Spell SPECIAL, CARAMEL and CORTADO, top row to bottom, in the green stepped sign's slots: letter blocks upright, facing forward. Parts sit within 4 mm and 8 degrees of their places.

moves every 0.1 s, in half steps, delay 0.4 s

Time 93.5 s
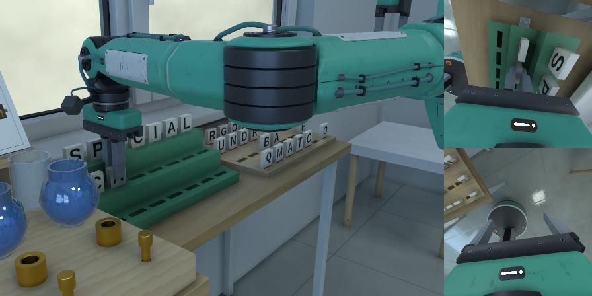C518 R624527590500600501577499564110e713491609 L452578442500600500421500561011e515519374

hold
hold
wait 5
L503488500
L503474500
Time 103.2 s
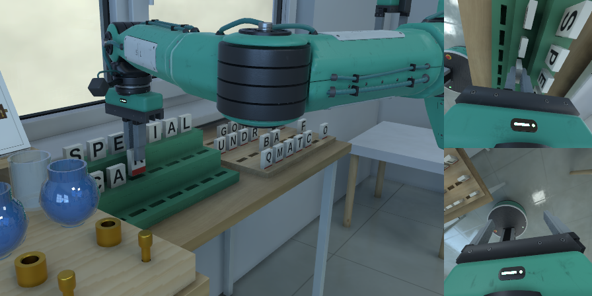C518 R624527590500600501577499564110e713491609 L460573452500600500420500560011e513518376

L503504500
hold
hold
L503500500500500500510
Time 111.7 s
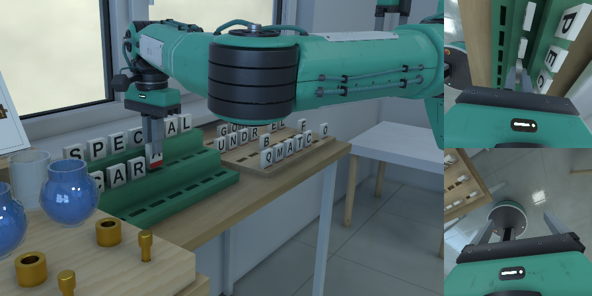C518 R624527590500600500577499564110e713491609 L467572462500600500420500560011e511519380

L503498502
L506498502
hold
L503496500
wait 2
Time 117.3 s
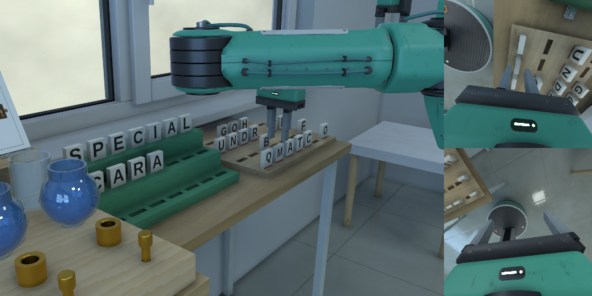C518 R624527590500600500577500564110e713491609 L536580513500600500420500561028e493521431

L501510498
hold
hold
L500498500500500500479
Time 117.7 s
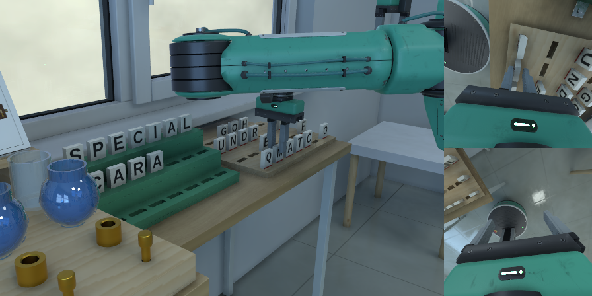C518 R624528590500600500577500564110e713491609 L536589513500600500420500561021e493524431

hold
hold
hold
hold
hold
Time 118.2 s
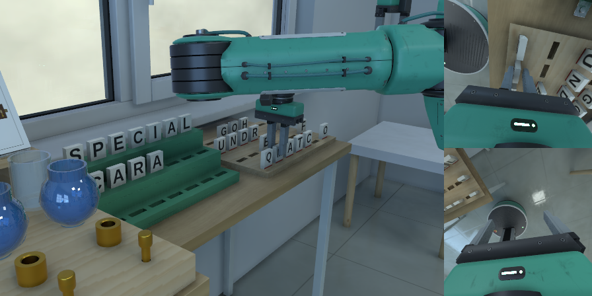C518 R624527590500600500577500564110e713491609 L536589513500600500420500561021e494524431

L500496500
L500484500
L500468500
L498442499
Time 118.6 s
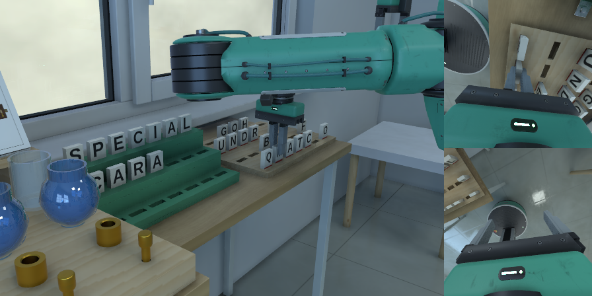C518 R624527590500600500577500564110e713491609 L536589513501600500420501561011e494524431

L494420495
L481416485
L464428472
L443454455
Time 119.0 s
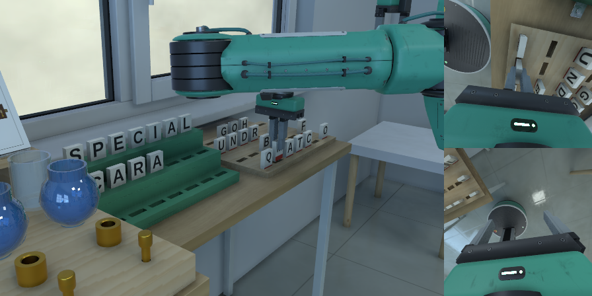C518 R624528590500600500577500564110e713491609 L536582513500600500420500561011e493522431

L428478446e515490420
L419496441
L417502440
L417506440
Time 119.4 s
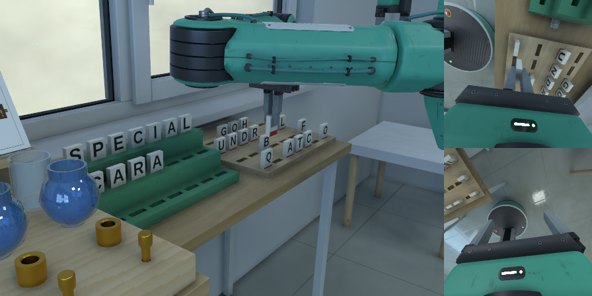C518 R624528590500600500577500564110e713491609 L527568507500600500420500561011e494517421

L417506440
L417506440
L417506440
L417506440
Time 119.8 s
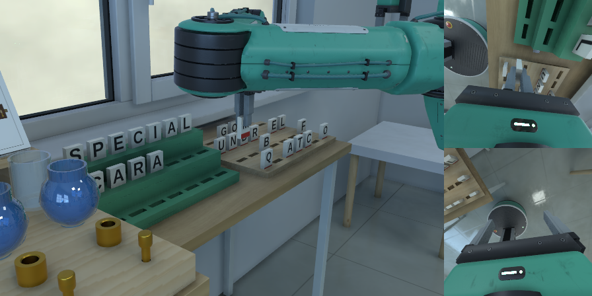C518 R624527590500600500577500564110e713491609 L509568495501600500420501561011e499517403

L420506443
L428506449
L439508457
L459508471
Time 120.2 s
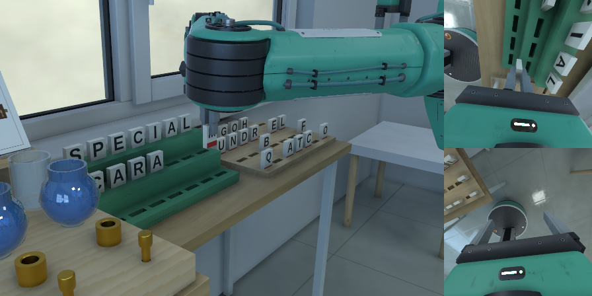C518 R624527590500600500577500564110e713491609 L490570482501600500420501561011e504518391

L478508483
L492504491
L500498497
hold
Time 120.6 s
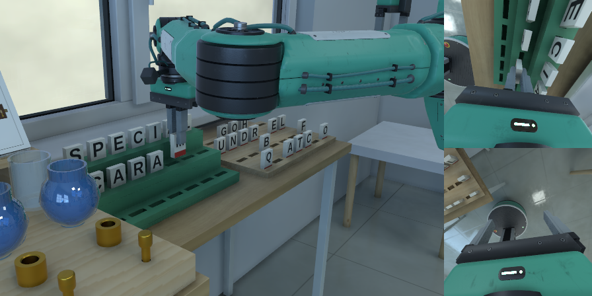C518 R624527590500600500577499564110e713491609 L476572473501600500420501561011e507519386

hold
hold
hold
L504498501
hold
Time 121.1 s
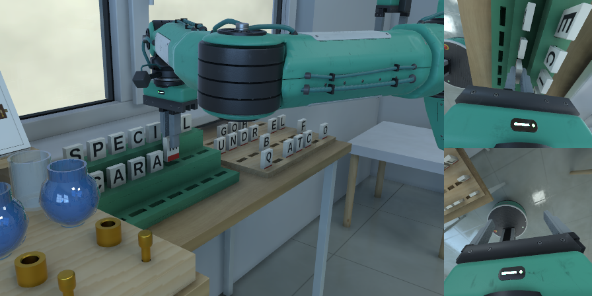C518 R624527590500600500577499564110e713491609 L475572472500600500420500561011e507519385

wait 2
L503502502
L502508504
L502512501
L503512500
L503514500
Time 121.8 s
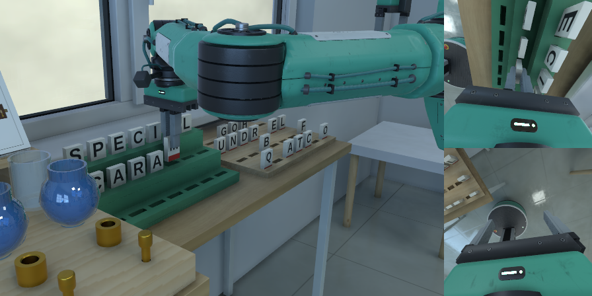C518 R624527590500600501577499564110e713491609 L475573472500600500420500561011e507519385

L503516500
L502514501
L502506501
L503502500
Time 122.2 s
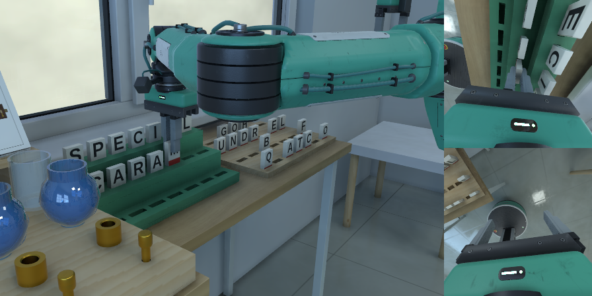C518 R624527590500600501577499564110e713491609 L475576472500600500420500561011e507520386

hold
hold
L503500500500500500510
hold
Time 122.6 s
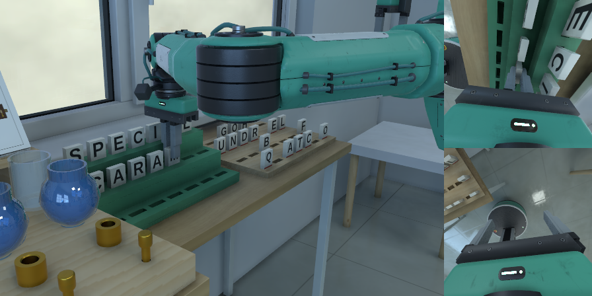C518 R624527590500600500577499564110e713491609 L475578472500600500420500561011e507520386

hold
hold
L501488498
L501474498
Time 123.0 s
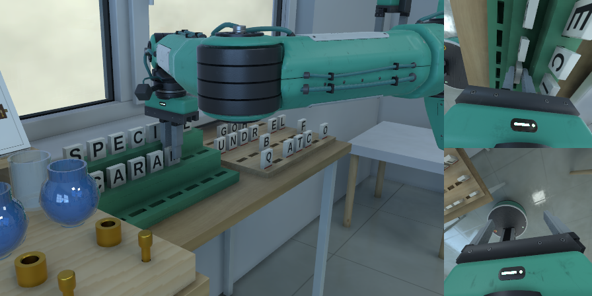C518 R624527590500600500577499564110e713491609 L475579472500600500420500560021e507520386

L502452501e496490502
L503426502e496486505
L511416511e492486514
Re500500500 L521422529e483488528
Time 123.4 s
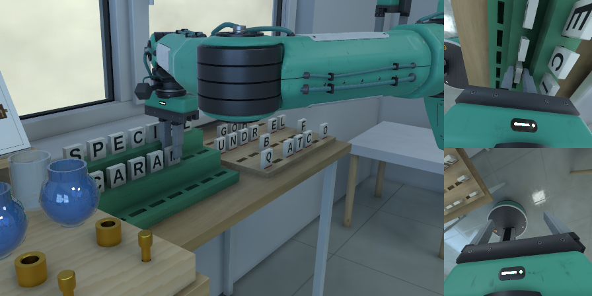C518 R624527590500600500577499564110e713491609 L475576472500600500420500561021e507520385

Re497508500 L533446552500500500507e474490543
L544476573e470492558
L553500585e468494566
L555514589e468496576
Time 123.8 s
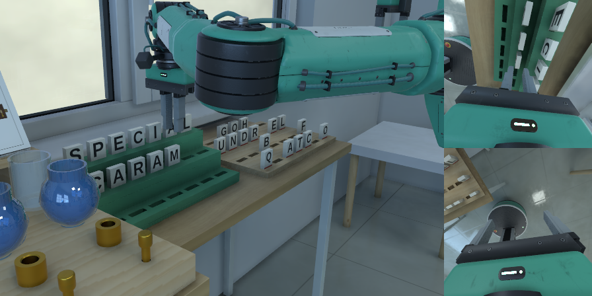C518 R624527590500600501577500564110e713490609 L477560476500600500420500560021e505517388

L555520589e471498576
L555520589
L556518590
L555518589
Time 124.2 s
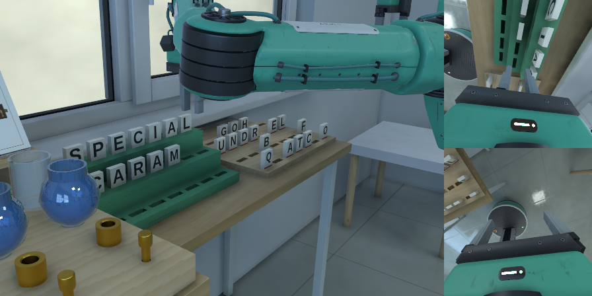C518 R624528590500600500577499564110e713491609 L488559493500600500420500560028e499515402

L555520589
L555520589e489500595
L555518589e495498598
L555518589
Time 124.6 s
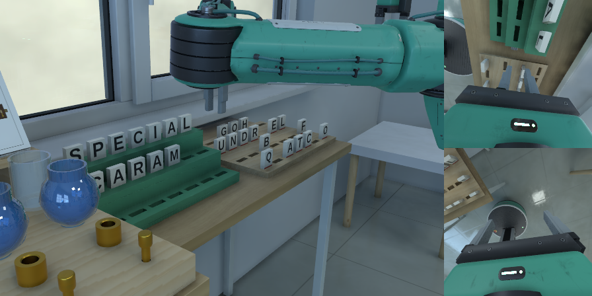C518 R624527590500600501577499564110e713491609 L500564513500600500420500560028e494516421

L553518588
L555518589
L555520589
L553520588e520508597
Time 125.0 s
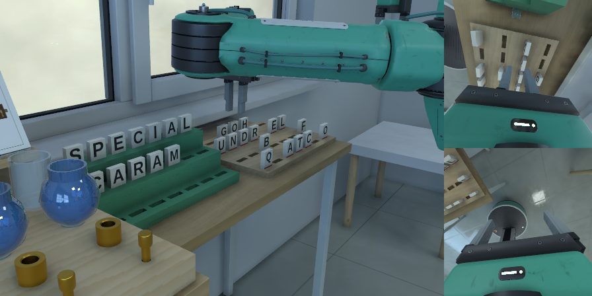C518 R624528590500600500577499564110e713492609 L512569533500600500420500560028e494516442

L553520588e526506599
L553518588e533508597
L551520581e537514592
L544520573e535512576
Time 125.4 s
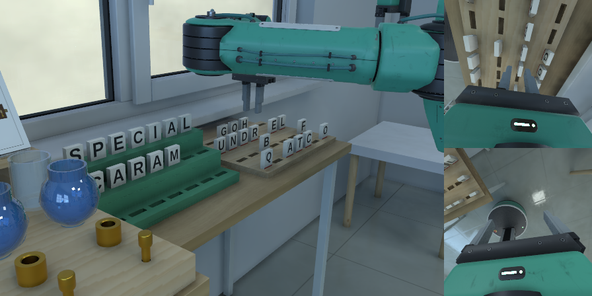C518 R624527590500600500577499564110e713491609 L524573553500600500420500560028e497518464

L534518554
L521512534
L510506516
L505502504
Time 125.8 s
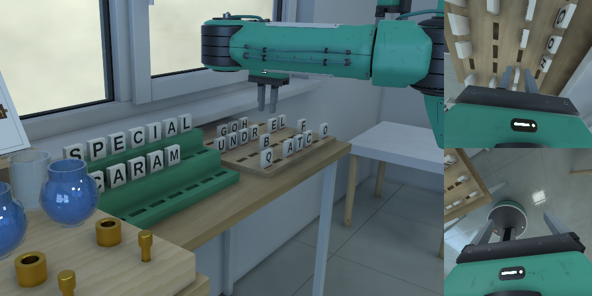C518 R624528591500600500577500564110e713491609 L536578571500600500420500560028e505520484

L501500498
hold
hold
hold
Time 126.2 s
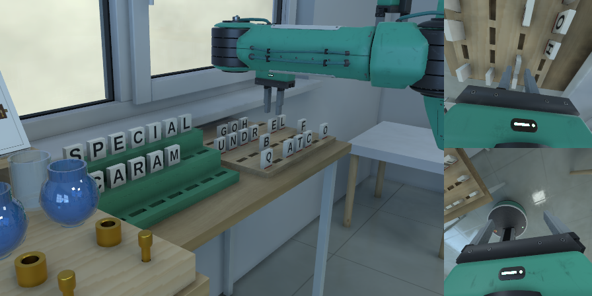C518 R624528590500600500577500564110e713491609 L539580576500600500420500560028e508521489

L500498497
L498498496
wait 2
L500498497
hold
L500502497
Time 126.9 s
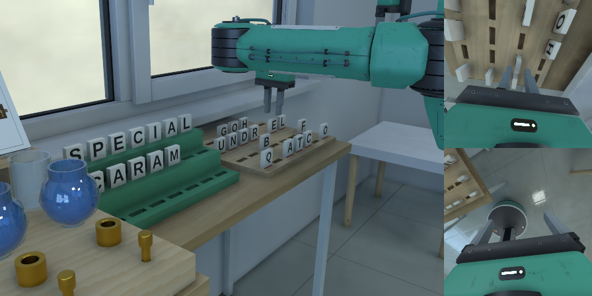C518 R624528590500600500577500564110e713491609 L539580576500600500420500560028e508521488

L500526497
L500546497500500500493
L501542498
L501524498
L501510498
hold
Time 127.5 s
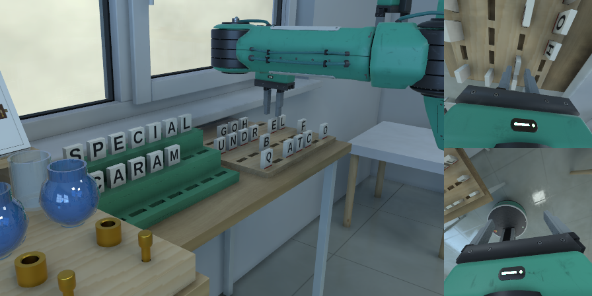C518 R624528590500600500577500564110e713491609 L539584576500600500420500560026e508524488

L500498497
L500498497500500500479
hold
hold
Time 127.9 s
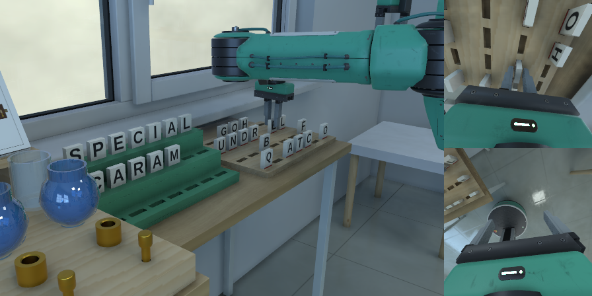C518 R624528590500600500577500564110e713491609 L539589576500600500420500560021e508526488

hold
L500496497
L500482497
L500464497
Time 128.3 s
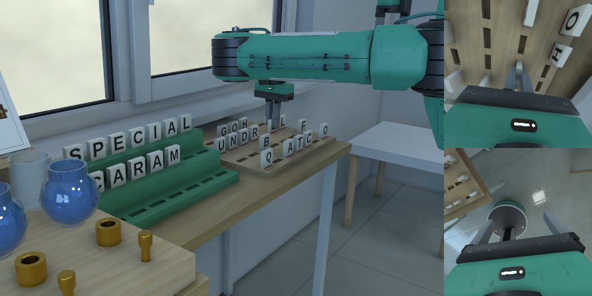C518 R624528590500600500577500564110e713491609 L539589576500600500420500560011e508526488

L496438492e495466493
L492418481e490454484
L479424456
L468446431
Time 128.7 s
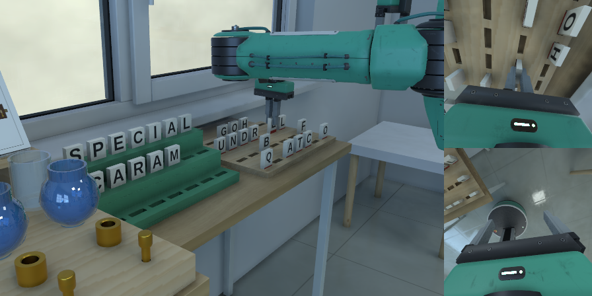C518 R624528591500600500577500564110e713491609 L538586576500600500420500560011e508525488

L458472411
L453490402
L451498400e470500402
L451500400e475500399
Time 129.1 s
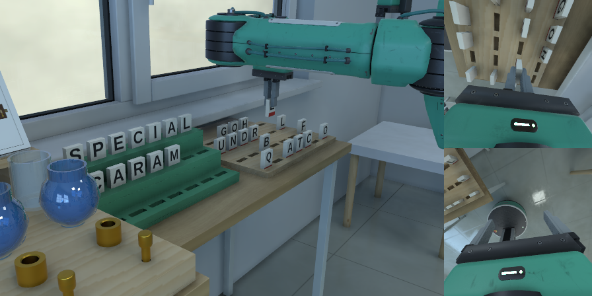C518 R624528591500600500577500564110e713491609 L534571567500600501420499560011e503517479

L452500399e480504396
L451502398e488506396
L451502400e493504395
L450502402e501502399
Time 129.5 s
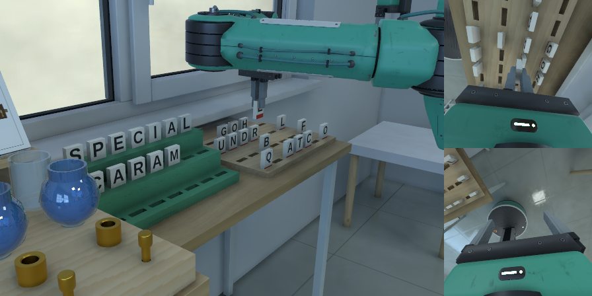C518 R624527590500600500577500564110e713491609 L523570546500600501420500560011e495516457

L447500402e506498398
L447500402
L446498404
L443500404
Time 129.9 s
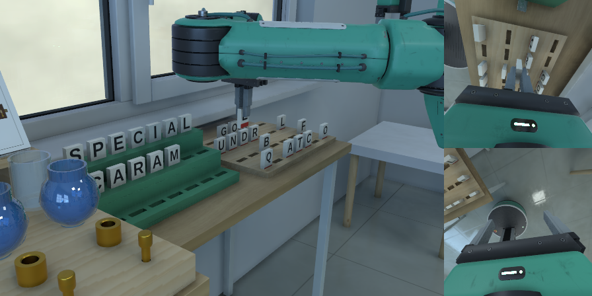C518 R624527590500600500577500564110e713491609 L511570524500600501420500560011e493517433

L441500407
L438502411
L442504419
L449504432
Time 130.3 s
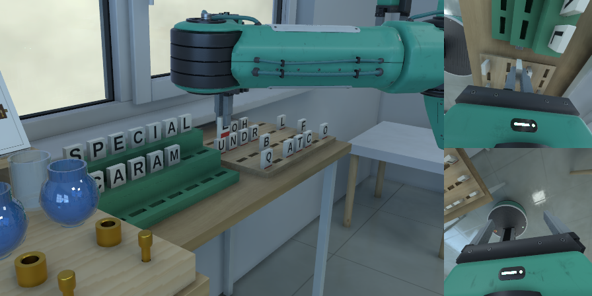C518 R624527590500600500577500564110e713491609 L498570503500600500420500560011e497518410

L465504454
L481506472
L493504487
hold
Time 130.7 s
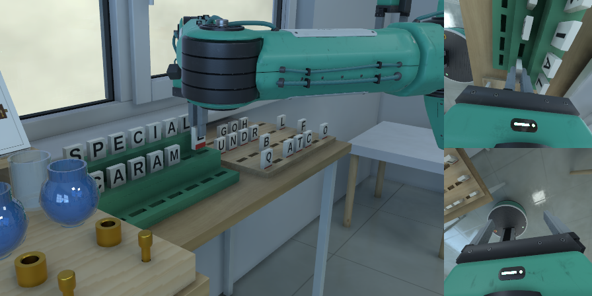C518 R624527590500600500577500564110e713491609 L485572485500600500420500560011e502519394

hold
hold
hold
L504496501
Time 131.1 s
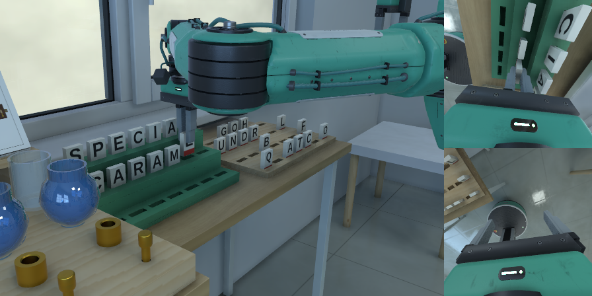C518 R624527590500600500577499564110e713491609 L482573482500600500420500560011e504519391

hold
L503498502
hold
L503498500
hold
L501500498
L502504501
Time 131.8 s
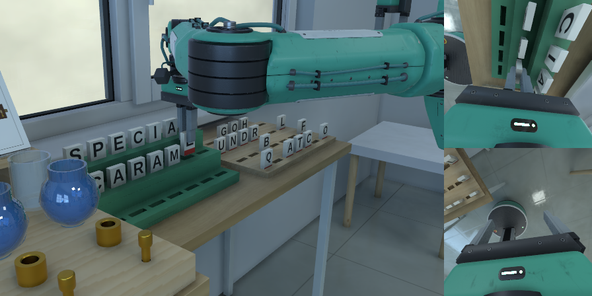C518 R624527590500600500577499564110e713491609 L482573482500600500420500560011e504519392

L502512501
L502520501
L501522498
L501516498
L503508500
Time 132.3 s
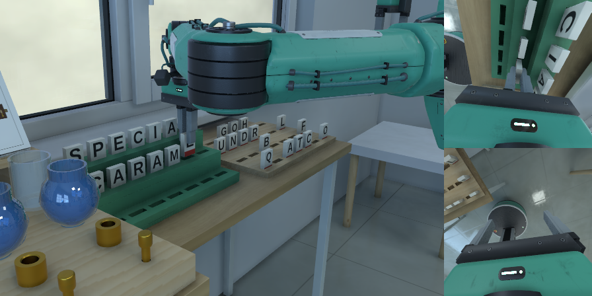C518 R624527590500600500577499564110e713491609 L483574482500600500420500560011e503519392

L503502500
hold
hold
L503498500500500500510
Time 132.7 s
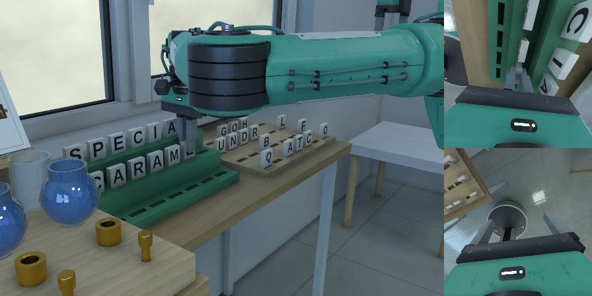C518 R624527590500600500577499564110e713491609 L482578482500600500420500560011e504520392

hold
hold
L500498500
L500490500
L503474500
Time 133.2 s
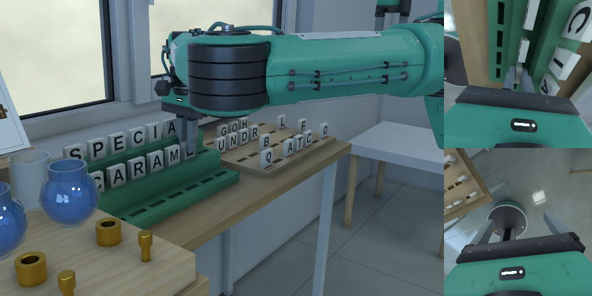C518 R624527590500600500577499564110e713491609 L483578482500600500420500560021e504520392

L506454505
Re497500500 L511432511e493482512
L526436528
L543462552
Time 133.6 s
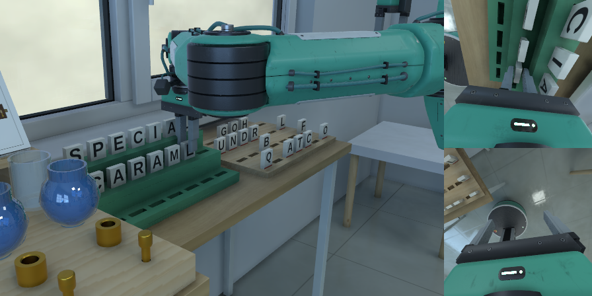C518 R624527590500600500577499564110e713491609 L483576482500600500420500560021e504520392

L555494569500500500507
L561516581
L563526585
L563524588e475500590
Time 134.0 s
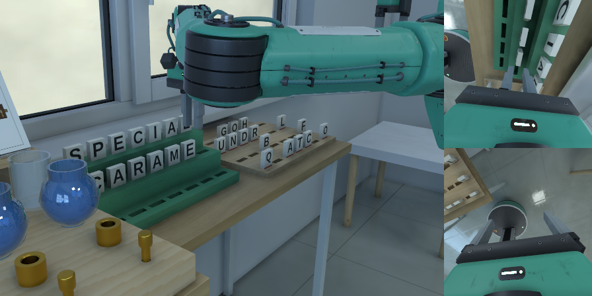C518 R624527590500600501577499564110e713491609 L488565489500600500420500560021e501517397

L561520591
L557516593
L557514596
L555512594
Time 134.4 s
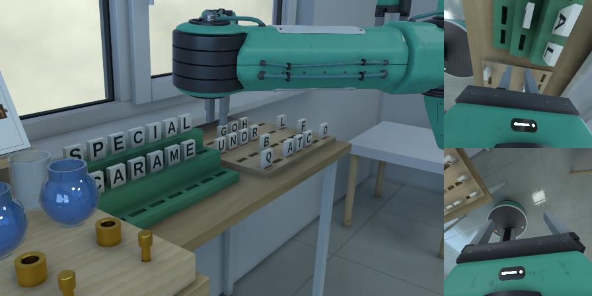C518 R624527590500600501577499564110e713491609 L502570507500600500420500560028e495517415

L555510594e499502608
L554508596e507498610
L554506596
L553508595
